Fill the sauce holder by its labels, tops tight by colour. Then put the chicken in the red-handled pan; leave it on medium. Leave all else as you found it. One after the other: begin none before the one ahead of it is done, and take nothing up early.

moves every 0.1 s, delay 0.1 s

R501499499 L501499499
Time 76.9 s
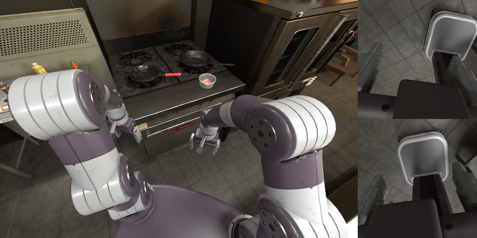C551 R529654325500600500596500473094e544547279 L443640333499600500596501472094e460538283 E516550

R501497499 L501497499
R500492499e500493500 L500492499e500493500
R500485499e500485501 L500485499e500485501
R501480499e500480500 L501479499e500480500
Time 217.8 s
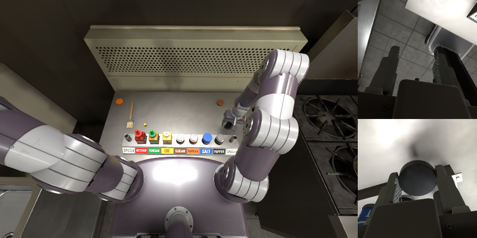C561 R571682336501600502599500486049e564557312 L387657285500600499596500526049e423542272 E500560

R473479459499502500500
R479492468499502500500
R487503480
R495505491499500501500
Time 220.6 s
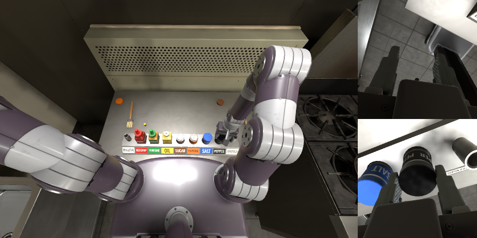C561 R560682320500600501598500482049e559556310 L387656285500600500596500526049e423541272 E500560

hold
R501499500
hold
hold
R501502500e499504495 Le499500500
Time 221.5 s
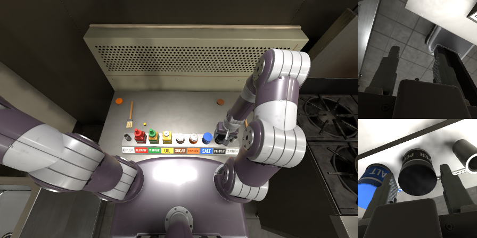C561 R560683320500600501598500482062e559557309 L387655285500600500596500526049e423540272 E500560

R500497499
R501490499
R506483498500499500500
R524480493500496500500
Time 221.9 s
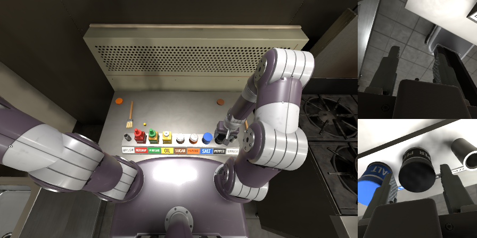C561 R562678320500600501599500484062e559554305 L387655285500600500596500526049e423540272 E500560

R544480488500493500497
R556487485500491500500
R562495484499489499500
R562506483498487499500
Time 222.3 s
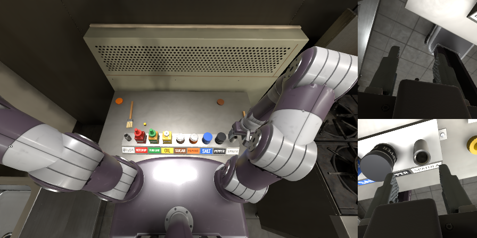C561 R583673315499600501600501497059e572550296 L387655285500600500596500526049e423541272 E500560

R559516484499487499500
R552528486499488499500
R543535488499490498500
R529531492500493498500
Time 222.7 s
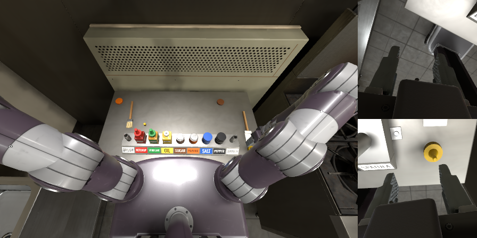C561 R605684310499600500599501515059e591560296 L387655285500600500596500526049e423541272 E500560

R516522495
R506511498500499499500
R501503499
hold
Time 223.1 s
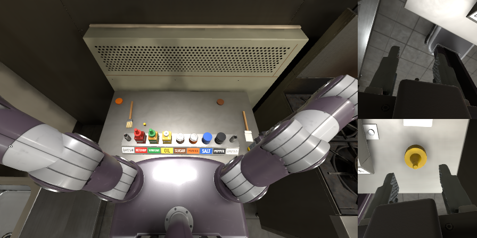C561 R609690309499600500598501518059e595566296 L387655285500600500596500526049e423541272 E500560

hold
hold
R500500499
R499500499
R499500499
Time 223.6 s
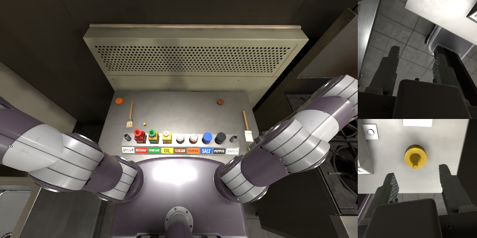C561 R609691308500600500598500518059e595566296 L387655285500600500596500526049e423541272 E500560

hold
hold
R499509501
R499518503500499499500
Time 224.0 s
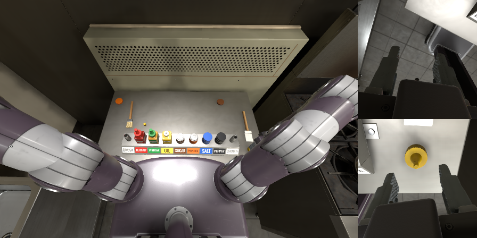C561 R609692309500600500598500518059e596567297 L387655285500600500596500526049e423541272 E500560

R499525504
R499529504500500500500
R499524503
R500515502500500500460
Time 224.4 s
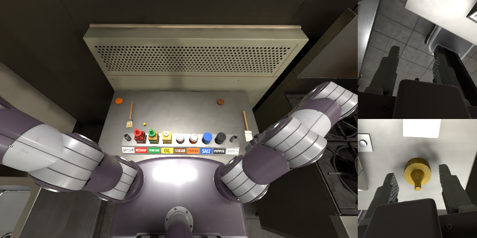C561 R608704310500600499598500518059e599578302 L387655285500600500596500526049e422541272 E500560

R500506500500500500460
R499501499500500499460
R499500499500500499490
R499498499500500500490
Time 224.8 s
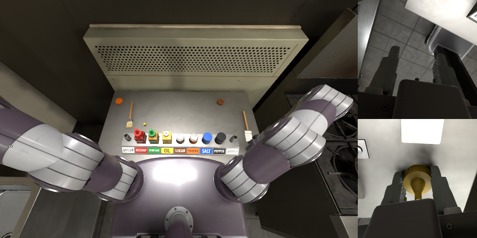C561 R608705311501600499598500518037e599579302 L387655285500600500596500526049e423541272 E500560

R499491500500499500490
R496482500500496500500
R484468501500487500500
R473457502500478500500
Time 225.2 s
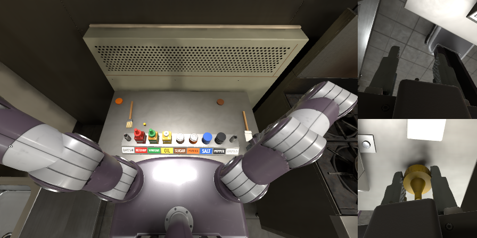C561 R604695311501600500595499532037e594571301 L387655285500600500596500526049e422541272 E500560

R465453503500470501500
R460454503500464501500
R457457503499460501500
R455461503499457501500
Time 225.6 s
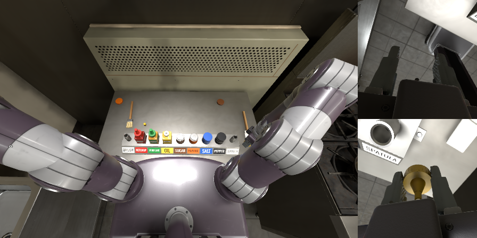C561 R589677312501600500570499572037e578553297 L387655285500600500596500526049e423541272 E500560

R453466504499456501500
R452471504499455502500
R452477504499455502500
R451481504500455502500
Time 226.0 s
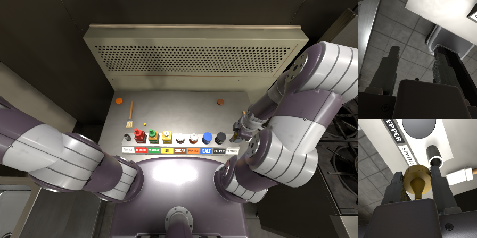C561 R566663314502600499501501600037e560542290 L387655285500600500596500526049e423540272 E500560

R450486504500455502500
R450490505500455502500
R449494505500455502500
R448497504500455502500
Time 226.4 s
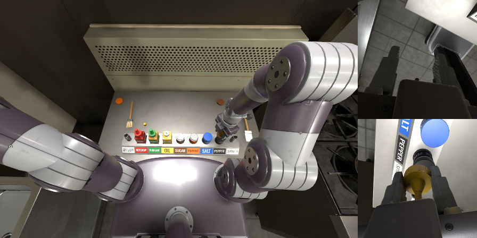C561 R547660316501600500444501583037e548539287 L387655285500600500596500526049e423540272 E500560

R447500504499455501500
R446503505499455501500
R444505506500455502500
R442506505500455502500
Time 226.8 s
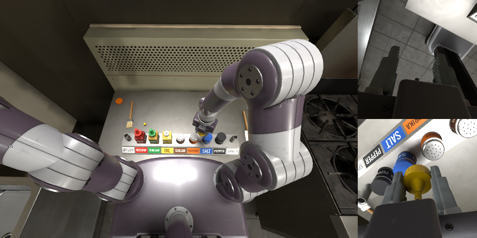C561 R523661317502600500404502529037e535541289 L387655285500600500596500526049e423540272 E500560

R440508505499457502500
R439508505499460502500
R440507505500465502500
R445506504500471502500
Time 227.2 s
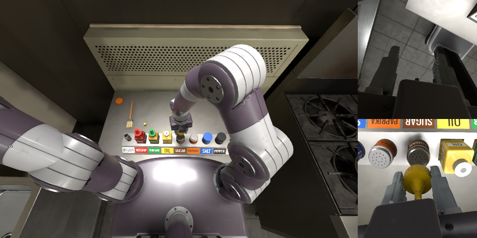C561 R497664319502600500405502470037e520547293 L387655285500600500596500526049e423540272 E500560

R459504503500480502500
R474501502500488502500
R488500501
hold
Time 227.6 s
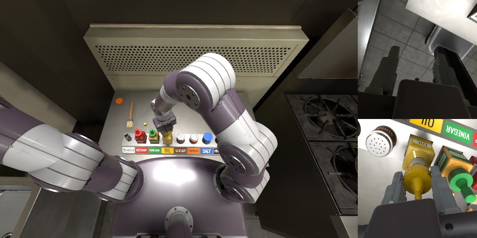C561 R484665320500600500413500451037e514551293 L387655285500600500596500526049e424540272 E500560

R500499499500500500500
hold
hold
hold
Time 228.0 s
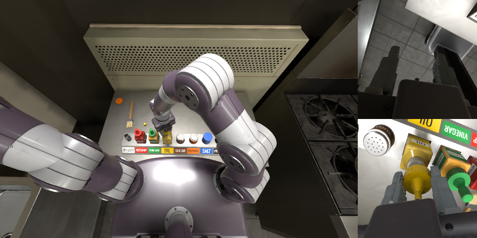C561 R484665320500600500413500451037e513551293 L387655285500600500596500526049e424540272 E500560

hold
R502500500
R503499500
hold
hold
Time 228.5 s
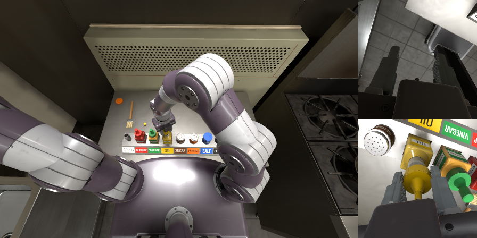C561 R484665320500600500413500451037e514551293 L387655285500600500596500526049e423540272 E500560

hold
R501504500
R501508500
R502509500500500501500
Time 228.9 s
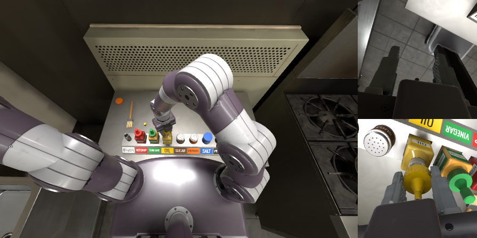C561 R484667321501600500413500451037e513552294 L387655285500600500596500526049e423540272 E500560

R502509500
R502508499
R501508499
R501507499
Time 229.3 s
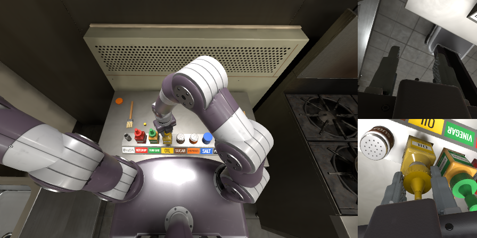C561 R484672321500600500413500451037e511554296 L387655285500600500596500526049e423540272 E500560

R501506500500502500500
R501504500500515500500
R501502499500530500500
R501502499500544500500
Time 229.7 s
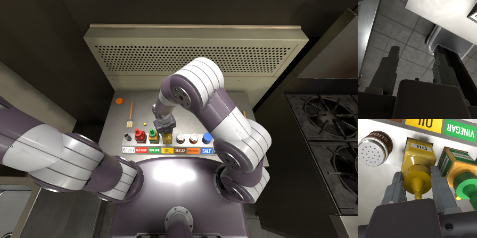C561 R484672321500600500404500472037e511555297 L387655285500600500596500526049e424540272 E500560

R501502499500553500500
R501502499500556500500
R501502499500556500500
R501502500500556500500
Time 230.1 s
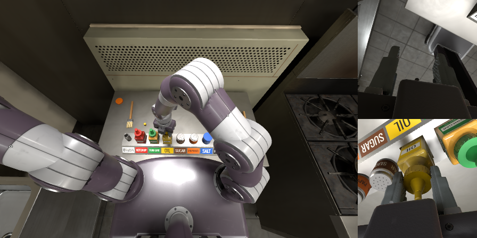C561 R484673321500600500420500560037e511555297 L387655285500600500596500526049e423540272 E500560

R501502500500557500500
R501502500500557500500
R501502500500556500500
R501502500500556500500
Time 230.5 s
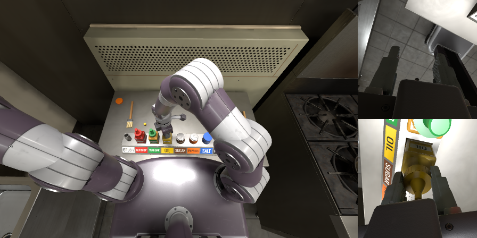C561 R484673321500600500493500600037e510556297 L387655285500600500596500526049e423540272 E500560

R501502500500557500500
R501502500500557500500
R501502500500557500500
R501502500500557500500
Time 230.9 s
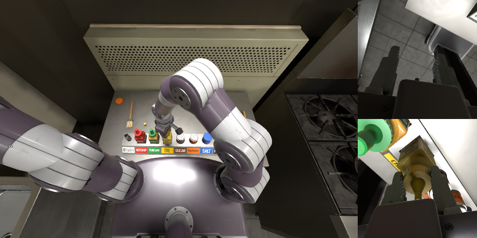C561 R484673321500600500571500570037e510556297 L387655285500600500596500526049e423540272 E500560

R501502500500556500500
R501502500500556500500
R501502500500556501500
R501502500500557501500
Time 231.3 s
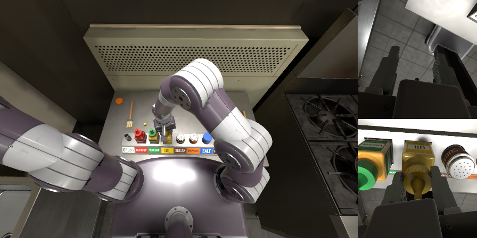C561 R484673321500600500600500504037e511556297 L387655285500600500596500526049e423540272 E500560

R501502500500557500500
R501502500500556500500
R501502500500557501500
R501502500500557501500
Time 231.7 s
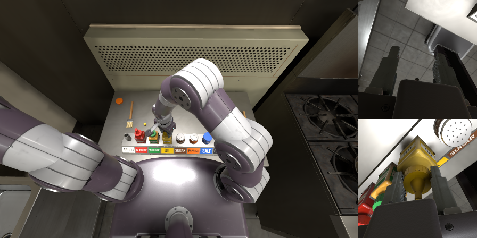C561 R484673321500600500568500427037e511556297 L387655285500600500596500526049e423540272 E500560

R501502500500556500500
R501502500500556500500
R501502500500555501500
R501502500500549501500
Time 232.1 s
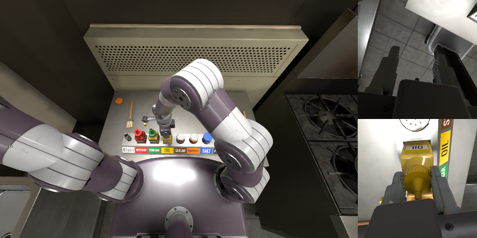C561 R484673321500600500490500400037e511556297 L387655285500600500596500526049e423540272 E500560

R501502500500539500500
R501502500500522500500
hold
hold
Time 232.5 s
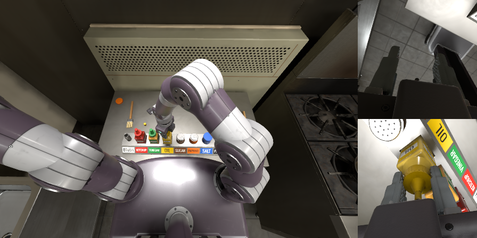C561 R484673321500600500455500410037e511556297 L387655285500600500596500526049e423540272 E500560

R501501500500501500511
R501501500500498500500
R501500500500484500500
R501499500500469500500
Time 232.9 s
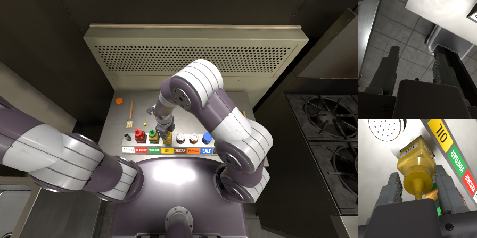C561 R484674321500600500465500406048e511556297 L387655285500600500596500526049e424540272 E500560

R501499499500457500500
R501499499500449500500
R501499500500445501500
R501500500500444501500
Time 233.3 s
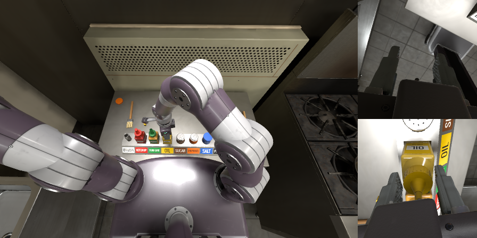C561 R484673321500600500537500407048e511556297 L387655285500600500596500526049e424540272 E500560

R501500500500444500500
R500499500500444500500e498498501
R500499499500445500500e497499502 Le501501499
R501500499500444500500
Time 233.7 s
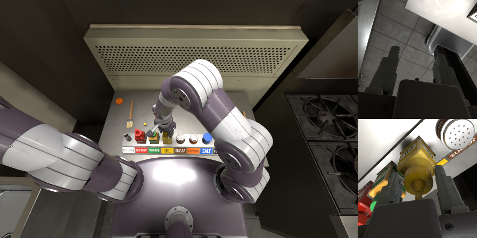C561 R484674321500600499597500477048e510556297 L387656285500600500596500526049e423541272 E500560

R501500499500444500500
R501499500500444500500
R501499499500444500500
R501499499500445500500
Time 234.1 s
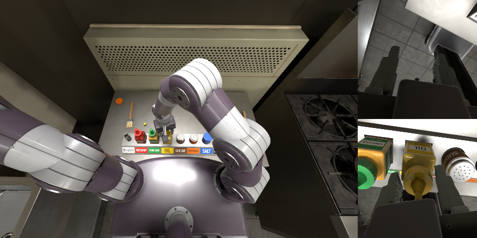C561 R484674321500600499587500550048e510556297 L387655285500600500596500526049e424541271 E500560

R501500499500445501500
R501500499500444501500
R501499499501444500500
R501499499501444500500
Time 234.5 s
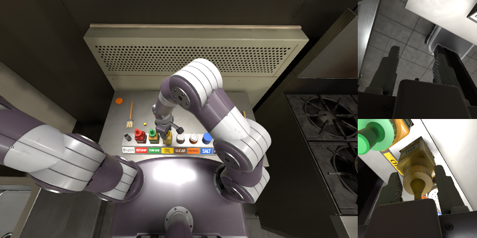C561 R484674321500600500509500600048e510556297 L387655285500600500596500526049e424541271 E500560

R501499499500444500500
R501499499500444500500
R502500499501445500500
R502500500501445500500
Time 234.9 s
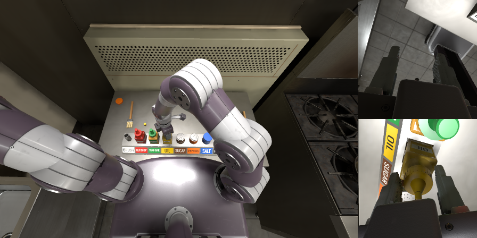C561 R484674321500600500431500572048e510556297 L387655285500600500596500526049e424541271 E500560

R501499499500444500500
R501499499500444500500
R501499500500445500500
R501499500500446500500
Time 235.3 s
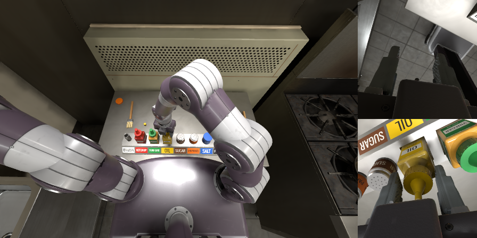C561 R484674321500600500400500505048e510556297 L387655285500600500596500526049e424541272 E500560

R502500500500452501500
R502500499500462501500
R501499499500479500500
hold
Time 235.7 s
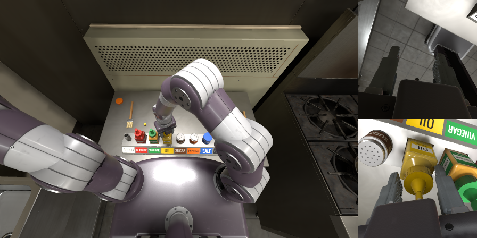C561 R484674321500600500413500451048e511556297 L387655285500600500596500526049e424541271 E500560

hold
hold
R501500500500500500460
R501501500500502500460
R501501499500515500463
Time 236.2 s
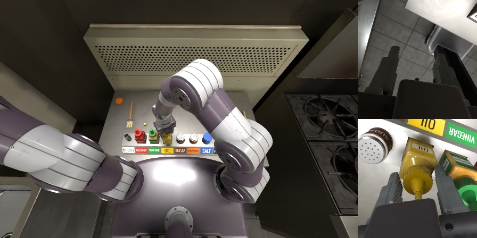C561 R484674321500600499412500452037e510556297 L387655285500600500596500526049e424541272 E500560

R501501499500531500500
R501501500500544500500
R501501500500553500500
R501501500500556500500
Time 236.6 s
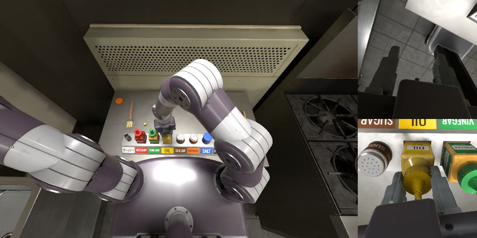C561 R484674321500600500401500512037e511556297 L387655285500600500596500526049e424541272 E500560

R501501500500556500500
R501501500500556500500
R500501500500557500500
R500501500500557500500
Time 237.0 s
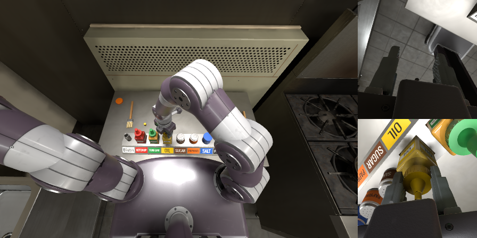C561 R484674321500600500444500583037e510556297 L387655285500600500596500526049e424541272 E500560

R501501500500557500500
R501501500500557500500
R501501500500556500500
R501501500500556500500
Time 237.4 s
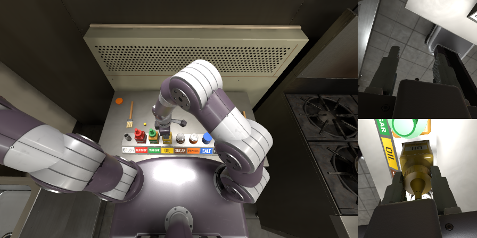C561 R484674321500600500525500597037e510557297 L387655285500600500596500526049e424541272 E500560

R501501501500557500500
R501501501500557500500
R501501500500557500500
R501501500500557501500e498499502
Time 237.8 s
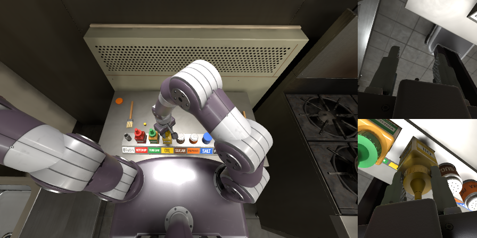C561 R484674321500600500584500554037e510557297 L387655285500600500596500526049e424541272 E500560

R501501500500556501500
R501501501500556500500
R501501500500556500500
R501501500500556501500
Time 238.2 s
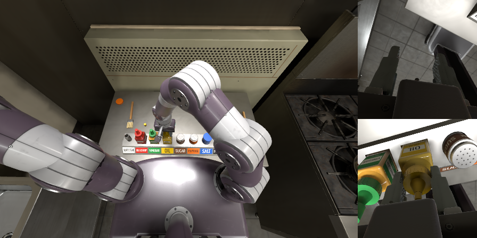C561 R484675321500600500592499461037e510558298 L387656285500600500596500526049e423541272 E500560

R502501500500556501500
R502501500500556500500
R501501500500556500500
R501501500500556500500
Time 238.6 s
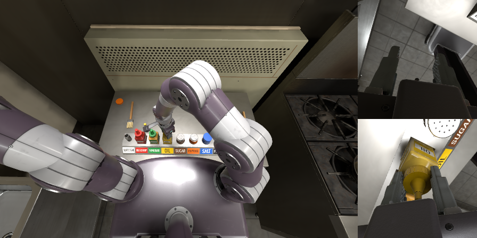C561 R484675321500600499531499405037e510558298 L387656285500600500596500526049e423541272 E500560

R501501500500555500500
R502501500501548500500
R502501500501538500500
R501501500500522500500
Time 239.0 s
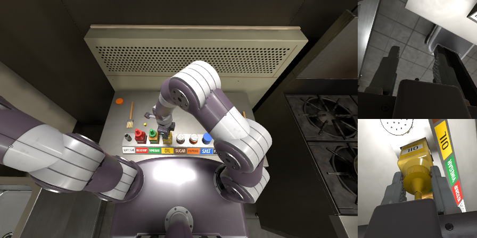C561 R484676321500600500461500408037e510558298 L387656285500600500596500526049e423541272 E500560

hold
hold
R502500500501500501511
R502500500501497501500
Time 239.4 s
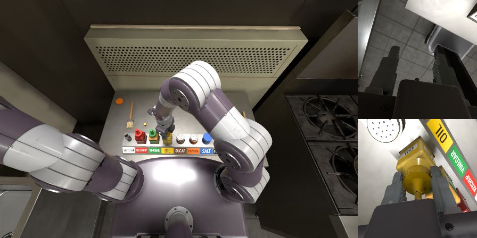C561 R485676321500600500455500411048e510558298 L387656285500600500596500526049e423541272 E500560

R501499500500485500500
R500499500500472500500
R501499499500461500500
R501499499500453500500
